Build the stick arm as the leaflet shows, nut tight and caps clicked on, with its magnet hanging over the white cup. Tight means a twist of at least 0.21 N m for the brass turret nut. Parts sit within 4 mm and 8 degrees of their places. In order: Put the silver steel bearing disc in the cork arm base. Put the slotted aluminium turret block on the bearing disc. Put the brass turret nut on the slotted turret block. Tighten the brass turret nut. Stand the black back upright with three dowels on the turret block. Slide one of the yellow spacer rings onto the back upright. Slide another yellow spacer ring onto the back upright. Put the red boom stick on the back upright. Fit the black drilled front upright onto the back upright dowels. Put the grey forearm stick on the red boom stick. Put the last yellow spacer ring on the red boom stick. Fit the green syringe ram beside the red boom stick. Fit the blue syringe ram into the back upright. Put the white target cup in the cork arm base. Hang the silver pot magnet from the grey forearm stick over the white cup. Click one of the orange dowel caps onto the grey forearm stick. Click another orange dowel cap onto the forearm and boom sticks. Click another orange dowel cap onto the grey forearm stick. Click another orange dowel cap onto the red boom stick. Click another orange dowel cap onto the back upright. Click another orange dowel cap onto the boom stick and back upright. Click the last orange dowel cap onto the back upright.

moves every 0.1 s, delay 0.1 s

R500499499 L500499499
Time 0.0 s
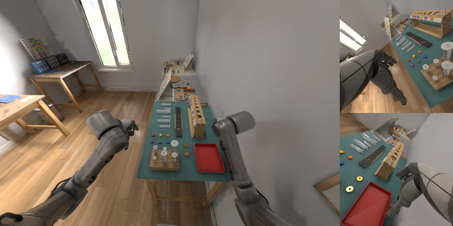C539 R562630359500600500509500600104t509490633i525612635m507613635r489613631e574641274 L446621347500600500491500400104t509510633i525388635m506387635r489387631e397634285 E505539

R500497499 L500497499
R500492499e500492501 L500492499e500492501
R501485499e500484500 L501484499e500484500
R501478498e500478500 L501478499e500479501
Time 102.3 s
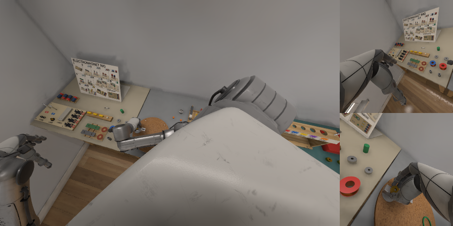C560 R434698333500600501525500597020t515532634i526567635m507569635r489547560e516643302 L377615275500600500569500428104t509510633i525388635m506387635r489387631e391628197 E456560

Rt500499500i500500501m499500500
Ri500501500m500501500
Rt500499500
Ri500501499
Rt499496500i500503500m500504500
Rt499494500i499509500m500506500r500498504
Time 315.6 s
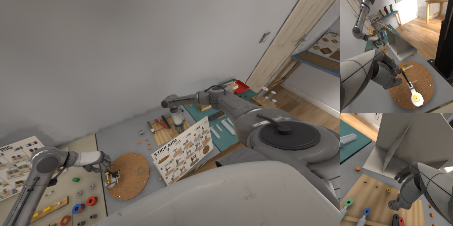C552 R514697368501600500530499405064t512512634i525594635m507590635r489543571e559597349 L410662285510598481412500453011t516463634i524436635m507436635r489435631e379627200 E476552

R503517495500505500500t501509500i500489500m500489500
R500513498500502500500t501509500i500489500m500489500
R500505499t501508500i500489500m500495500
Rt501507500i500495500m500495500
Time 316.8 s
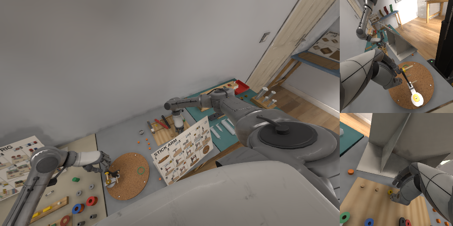C552 R516703365500600500520500402024t515531634i525571635m507571635r489543571e560600347 L410662285510598481412500453011t516463634i524436635m507436635r489435631e379627200 E476552

R500513499t500507499i500498500m500497499r500500498
R500511500t500499500i500500501m500500499r500500501
R500509499m500501500
R501507499i500501500m500502501
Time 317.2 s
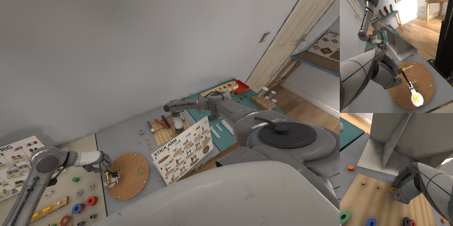C552 R516709365500600500520499402022t516532634i525571636m507570635r489543571e556604345 L410662285510598481412500453011t516463634i524436635m507436635r489435631e379627200 E476552

hold
hold
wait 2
Rt500503500i500497500m500496500
Rt501505500i500495500m500495500
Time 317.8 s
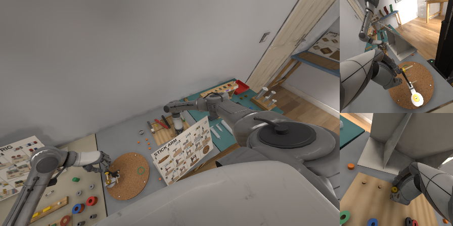C552 R515710365500600500520500402025t515530634i525571635m507571635r489543571e555605345 L410662285510598481412500453011t516463634i524436635m507436635r489435631e379627200 E476552

Ri500495500m500495500
Rt501504500i500495500m500495500
Rt500503500i500495500m500495500
Rt500503500i500495500m500495500
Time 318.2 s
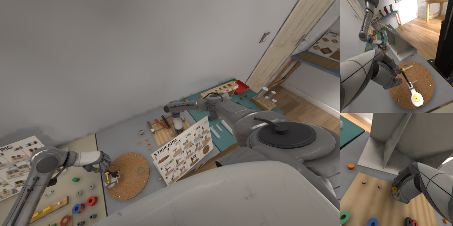C552 R515710365500600500520500402014t516535634i525565635m507566635r489543571e555605345 L410662285510598481412500453011t516463634i524436635m507436635r489435631e379627200 E476552

Rt501503501i500494500m500495500
Rt500501500i500499500m500499500
Rt501507498i499498499m500497498r500500499
Rt501513496i499496498m500495497r500500497
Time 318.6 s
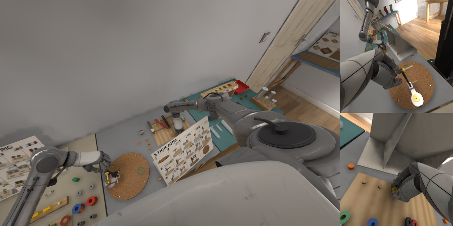C552 R515710365500600500520500402010t516536635i526561636m507562636r489543571e556605345 L410662285510598481412500453011t516463634i524436635m507436635r489435631e379627200 E476552

Rt501515495i499493497m499494496
Rt501513495r500500497
Rt501514495i498492497m499492497r500500497
Rt501513496m500493498r500500497
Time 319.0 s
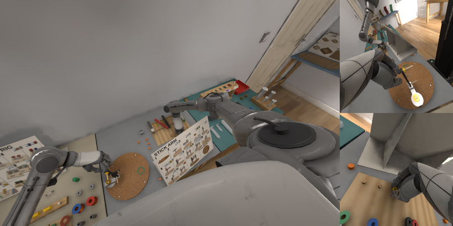C552 R515710365500600500520500402007t517538634i526561635m506561634r489544568e555605344 L410662285510598481412500453011t516463634i524436635m507436635r489435631e379627200 E476552

R501498499t501513496r500500497
R501494499t501513496i498491497r500501497
R500487499t501514496r500501497
R500479499t501514496r500501497
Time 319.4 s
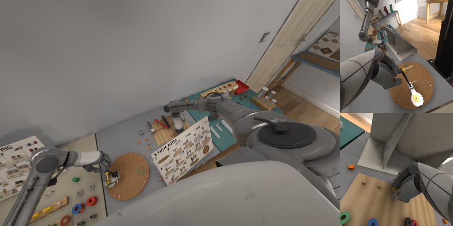C552 R516709365500600500520500402007t517538634i526561635m506561635r489544565e556604345 L410662285510598481412500453011t516463634i524436635m507436635r489435631e379627200 E476552

R501480499t501514495i498492497r500501497
R501490499500501501500t501514495
Rt501514495r500501499
Rt501514495r500501499
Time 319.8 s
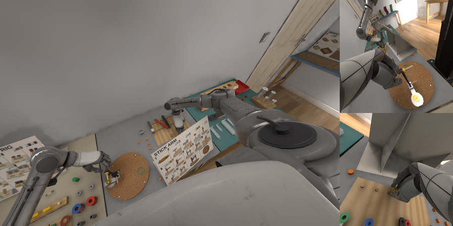C552 R515703365500600500519500402007t517538634i526561635m506561635r489545561e561601346 L410662285510598481412500453011t516463634i524436635m507436635r489435631e379627200 E476552

Rt501514495
Rt500514496
Rt500514496
Rt500514496
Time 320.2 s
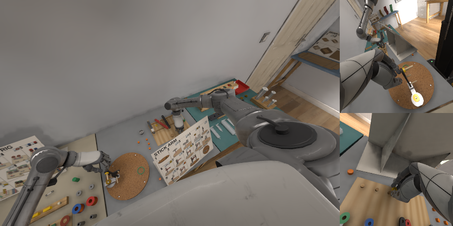C552 R515703365500600500519500402007t516538634i525561635m506560635r489546560e561601346 L410662285510598481412500453011t516463634i524436635m507436635r489435631e379627200 E476552

Rt500514495
R498490498501501501500t500514495
R495475497503502502500t500514495e515483506
R489462494505505503500t500514495e522475508
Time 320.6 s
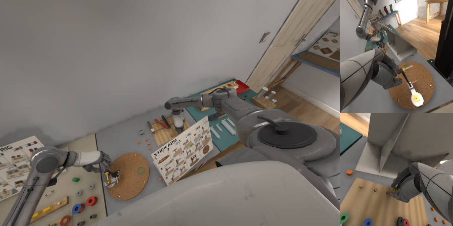C552 R514698365498600502518502402007t516538634i525561635m506560635r489546560e565598347 L410662285510598481412500453011t516463634i524436635m507436635r489435631e379627200 E476552

R480456490507509504500t500514495e523475507
R473455487508511504500t500514495
R468456486507512503500t500514495
R466458486507512502500t500514495
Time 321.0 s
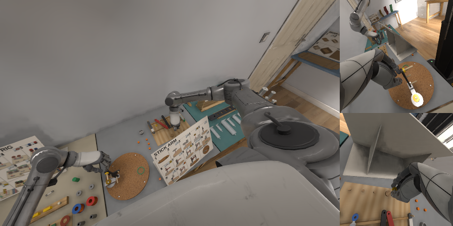C552 R505682362495599513505513401007t517538634i525561635m506560635r489546560e572590350 L410662285510598481412500453011t516463634i524436635m507436635r489435631e379627200 E476552

R465459485507512502500t500514496
R464459485507512503500t500514496
R465460483507513503500t500514496
R465462481508512504500t500514495
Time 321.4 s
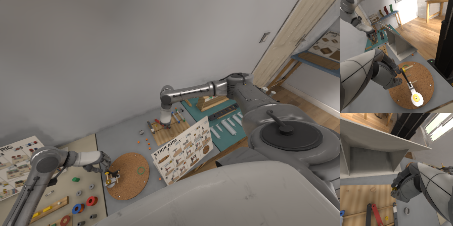C552 R488662355496596526484525405007t516538634i525561635m506560635r489546560e572582352 L410662285510598481412500453011t516463634i524436635m507436635r489435631e379627200 E476552

R465465477508511505500t500514495
R464469473508511507500t499514495
R464473468508510509500t499514495
R467479463508508511500t499514495
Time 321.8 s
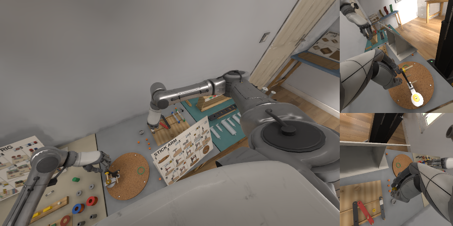C552 R474650347494593537468534411007t516538634i525561635m506560635r489546560e568582354 L410662285510598481412500453011t516463634i524436635m507436635r489435631e379627200 E476552

R469485458508506513500t499514495
R472491455509504515500t499514495
R475498452509503517500t499514495
R479504451509501518500t499514495
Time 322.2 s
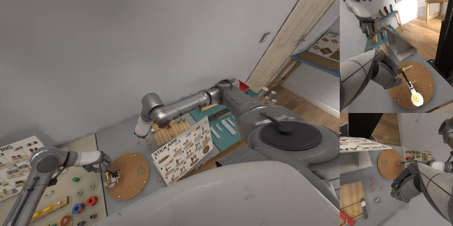C552 R459644327478583551453537420007t517538634i525561635m506560635r489546560e561596349 L410662285510598481412500453011t516463634i524436635m507436635r489435631e379627200 E476552

R482508451508499518500t499514496
R483512451509499518500t499514496
R484517451510499518500t499514496
R484521450510499517500t499514495
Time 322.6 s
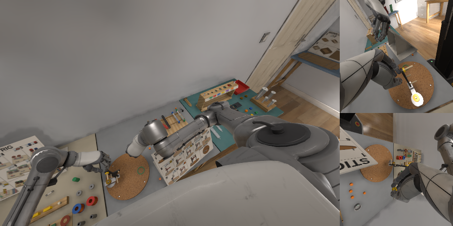C552 R450647310461570559444534424007t516538634i525561635m506560635r489546560e558614338 L410662285510598481412500453011t516463634i524436635m507436635r489435631e379627200 E476552

R484524451511499516500t499514495
R484527452512499514500t499514495
R485531454513500513500t499514495
R486536456513501511500t499514495
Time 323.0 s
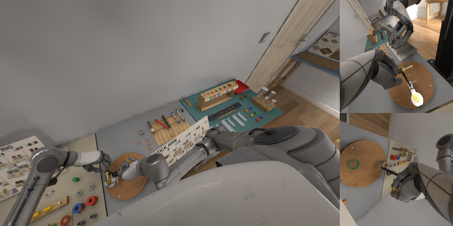C552 R442656290448550569437532429007t517538634i525561635m506560635r489546560e557635314 L410662286510598481412500453011t516463634i524436635m507436635r489435631e379628201 E476552

R487540458513501509500t498514495
R487543461513501507500t498514495e494518449
R488547464514502505500t498514496e489514453
R488549467514503504500t498514496e482511457
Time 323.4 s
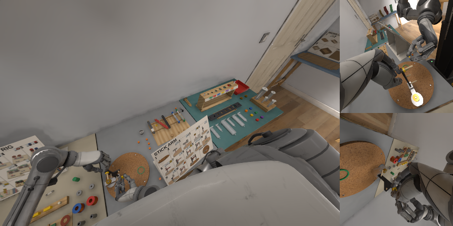C552 R435672274445530578430536438007t517538634i525561635m506560635r489546560e556646290 L410662286510598481412500453011t516463634i524436635m507436635r489435631e379628201 E476552

R488551470514504503500t498514496e474508462
R486549479514505504500t498514495e465504471
R482545490514505505500t498514495
R482533503511504505500t498514495m500494497
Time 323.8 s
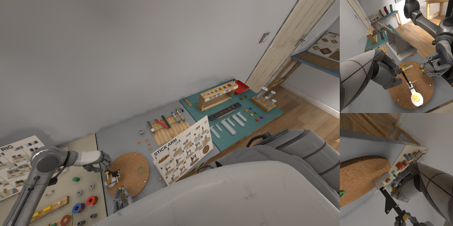C552 R428691264451508587423543453007t516538634i525561635m506560635r489546560e545649273 L410662286510598481412500453011t516463634i524436635m507436635r489435631e379628202 E476552

R486515514505501502500t498514495
R492503515t498514495
R498500508t498514496m500495498
R501500502t498514496
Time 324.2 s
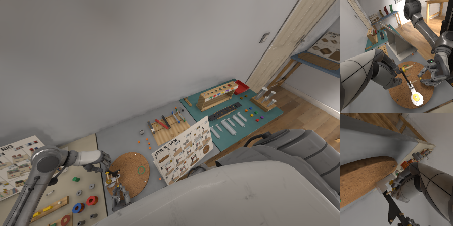C552 R423697269453500588421544458007t516538634i525561635m507560635r489546560e534648271 L411662286510598481412500453011t516463634i524436635m507436635r489435631e379628201 E476552

R501500500500500500500t498514496
Rt498514495
Rt498514495
Rt498514495
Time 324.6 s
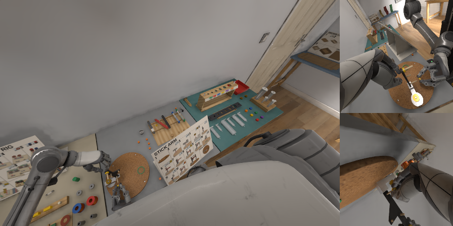C552 R423697269453500588421544457007t516538634i525561635m507561635r489546560e533648272 L410662286510598481412500453011t516463634i524436635m507436635r489435631e379628201 E476552

Rt498514495
R502499499t497514495
Rt497514495
Rt497514495
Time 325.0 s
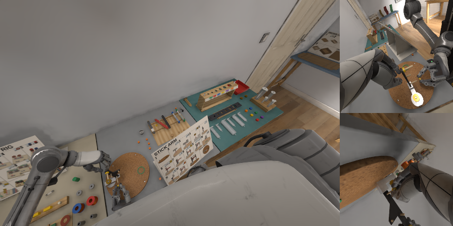C552 R423697269453500588421544457007t516538634i525561635m507561635r489546560e534648272 L410662286510598481412500453011t516463634i524436635m507436635r489435631e379628201 E476552

Rt497514495
Rt497514495
R502499500t497514495
Rt497514495
Rt497514495m500494497
